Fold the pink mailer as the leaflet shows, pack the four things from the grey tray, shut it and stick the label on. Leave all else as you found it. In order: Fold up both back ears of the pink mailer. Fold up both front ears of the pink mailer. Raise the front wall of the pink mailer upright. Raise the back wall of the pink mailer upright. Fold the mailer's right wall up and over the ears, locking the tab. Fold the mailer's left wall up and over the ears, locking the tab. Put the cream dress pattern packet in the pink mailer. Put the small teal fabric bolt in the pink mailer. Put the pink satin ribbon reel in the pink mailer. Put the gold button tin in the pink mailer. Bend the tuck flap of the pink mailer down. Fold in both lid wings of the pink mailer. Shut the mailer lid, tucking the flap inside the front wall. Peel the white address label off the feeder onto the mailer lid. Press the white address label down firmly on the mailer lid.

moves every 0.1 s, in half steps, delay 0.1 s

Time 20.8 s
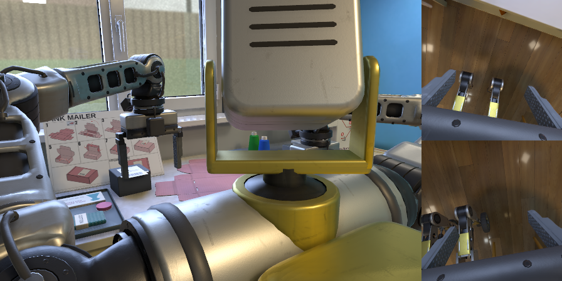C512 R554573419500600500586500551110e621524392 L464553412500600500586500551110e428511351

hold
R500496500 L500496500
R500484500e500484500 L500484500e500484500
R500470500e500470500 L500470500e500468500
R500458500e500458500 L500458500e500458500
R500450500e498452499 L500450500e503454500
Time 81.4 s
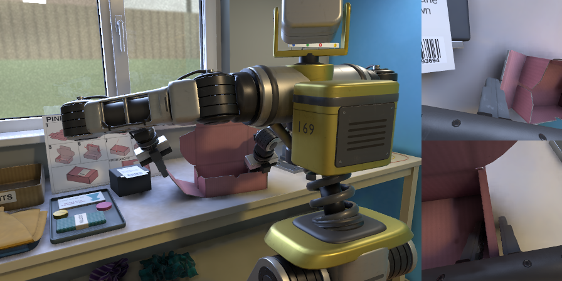C512 R538601533493581558593484533024e601521522 L457586507532589532587459528000e426525420

L540470517512500463500e499506492
L537480514510500465535e502520491
L539492516510500465500e504524495
L543500517510500465515e507532501
L552508518511500468500e509536505
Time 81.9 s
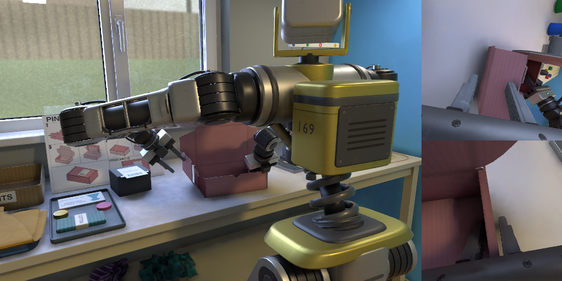C512 R538601533493581558593484533024e601521522 L468580511559570540568430521058e426527418

L558514521509500469505e513538513
L562520522507500475500
L558524521505500481516
L549530516502500488500
L536532513501500496506
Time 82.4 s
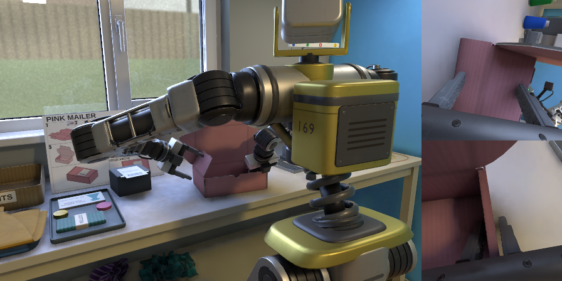C512 R538601533493581558593484533024e601521522 L484583516574550545549414515080e429538422

L524534509498500509500
L513534506492500522493
L509530505489500532500
L512526504487500538489
L507524503486500540500e501448547
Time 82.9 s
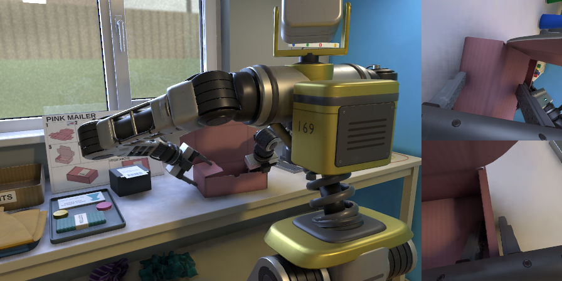C512 R538601533493581558593484533024e601521522 L488591517564564543563425520069e431537428

R500526500506502499500 L509522502485502542490
L503522503485502544490
L503520503485500547484
L497522500484498549500
L502516501484500546488
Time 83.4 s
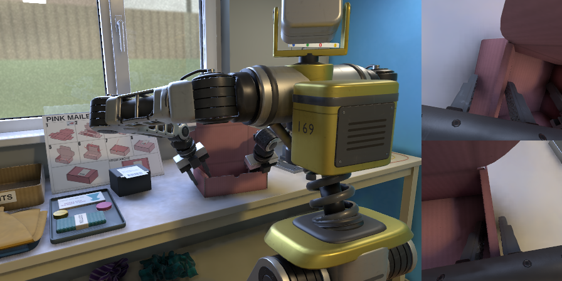C512 R538601533493581558593484533024e601521522 L488596517530590532588461528044e433525441

L496518499485500544500
L498514499489500542492
L494514498506498543500e533480542
L494512498525500543496e520490523
L488508496536502539496e510502510
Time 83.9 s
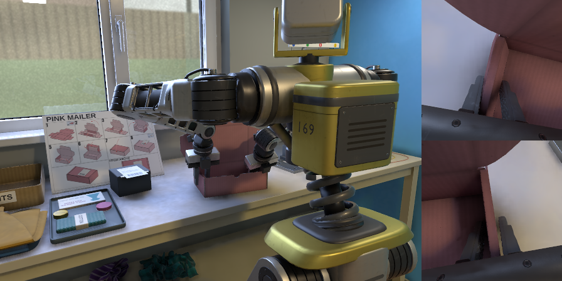C512 R538601533493581558593484533024e601521522 L486598517489595529595502530024e443518456

L489506494537504534490
R500526500 L491504495527502527490
L500502497516502515492
L498502499508500509500
L498508499
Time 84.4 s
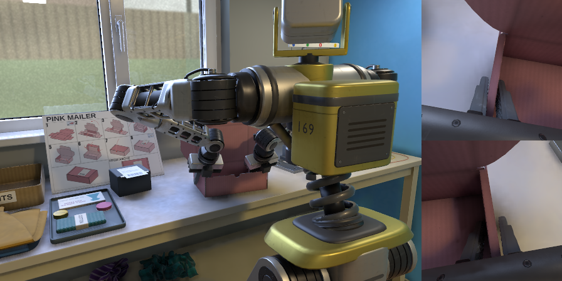C512 R538601533493581558593484533024e601521522 L484597516475581553595511528012e443520456

hold
hold
L499512502
L499516502496496517508
L499524502496496517500
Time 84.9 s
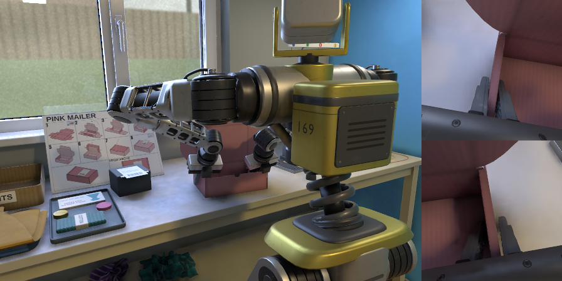C512 R538601533493581559593484533024e601521522 L484598515476581554595509529011e442520454

L499530502
L500538500494498511508
L500544500
L500540500495498509508
L500540500495498509500
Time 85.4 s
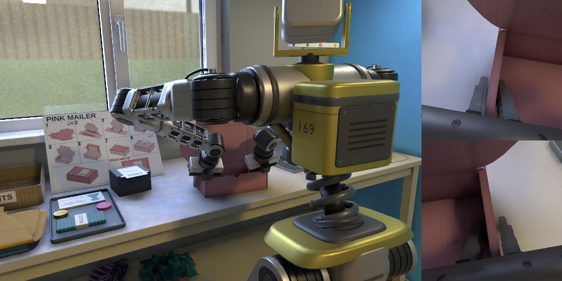C512 R538601533493581559593484533024e601521522 L483600515472580553595513529016e443522455

hold
hold
L499534502499498507510
L499534502499498507507
hold
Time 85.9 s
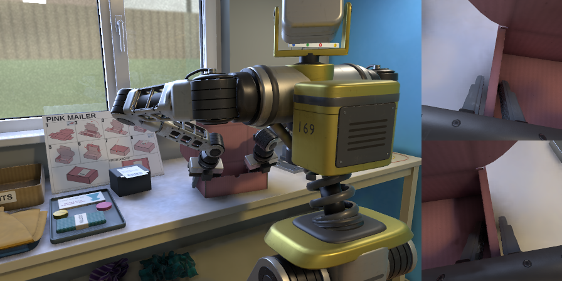C512 R538601533493581559593484533024e601521522 L483601515473581551595514528025e443522456

L497532503504496508500
hold
hold
L497532503
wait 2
R497510500506502499521 L500512503505496507521e511504512
R496488499501502498500 L502488504
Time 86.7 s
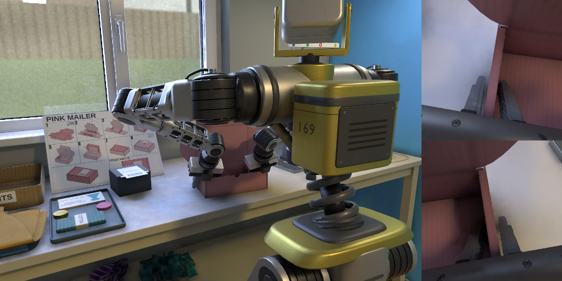C512 R538601533493581559593484533024e601521522 L483601515472582550595515528022e444522456

R498454490485498503500 L505450504
R507420482468494505500e556436501 L497410503507496503500e489450494
R513406480461484504500e573426492 L489398494504488498500e483442483
R517410483459472506496e582438484 L479410488501478493505e479448475
R522420489465460508500 L463444476498462486500
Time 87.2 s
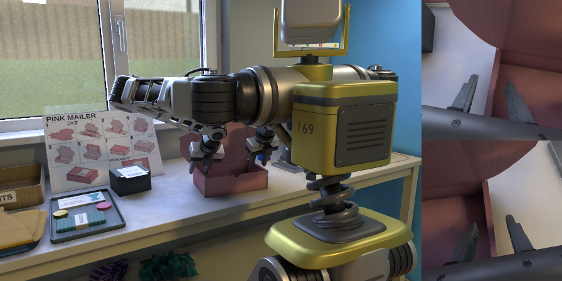C512 R539586530490591541591492540045e611510522 L483585515469580551593516532043e442512455

R527426498474452510500 L448476466496448479500
R527430504480446509500 L442498461497440475500
R525430507483446512495 L442504461497438475506
R522428510486446514500 L442508461497440475500
R520426513491444518500 L439508461496440476500
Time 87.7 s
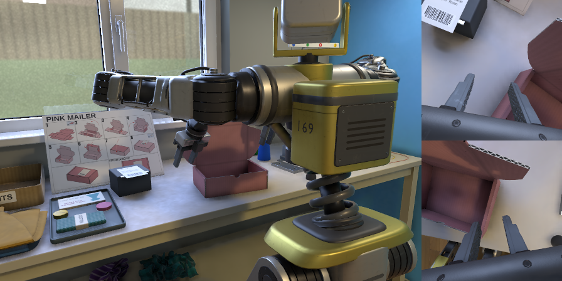C512 R546565530471595508564513575036e633502514 L470577506466588533570500572054e434510444

R513422516498446522500e517504488 L435508463496440476500e474500449
R507418521504448527496e521500486 L428506468497442475503e473498445
R500418526508450532500e516496490 L418504475499444476500e479502443
R495420529509452533500e505498497 L407506482496448479500
R487426538515454532500e488504508 L401506492497456482500
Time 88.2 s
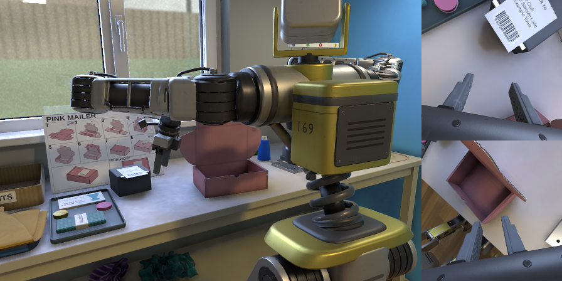C512 R549542535451587488517522596032e640502510 L451579497475596513520492598057e427511429

R478430549518456532500 L400504500498462483500
R471436559522458533500 L399502501498464486500
R468446562523462532500 L399504501498464486500
R480468541516476518500 L401504502498464486500
R492490514 L401504502498464486500
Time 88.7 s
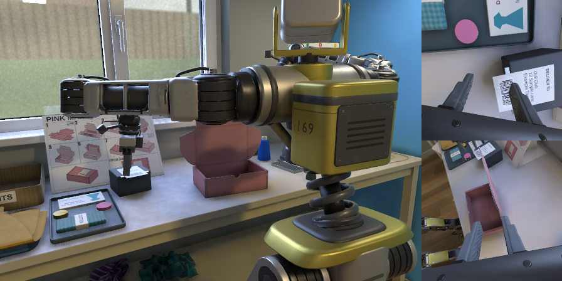C512 R543523549434572478472504596032e632503515 L423579496488599504481494598057e425513422

R499500502502500501500 L402510498498466486500
L403520496499470489500
L414544492499480492500
L430558488500490497500
L459542487
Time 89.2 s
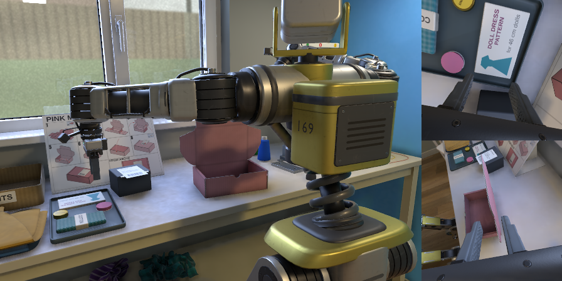C512 R542522550432570478469500595032e630504516 L398585495500600500453500589057e427518430

L485516496
hold
hold
L500500500500498500500
hold
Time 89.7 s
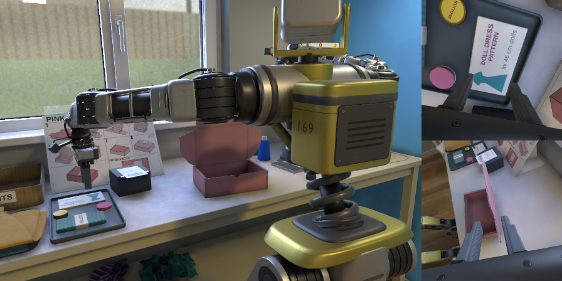C512 R542522550433570478469500595032e630504516 L392590493500600500452500588057e429521432

L493510497
L479528488
L474540484
L480542487
L488540493
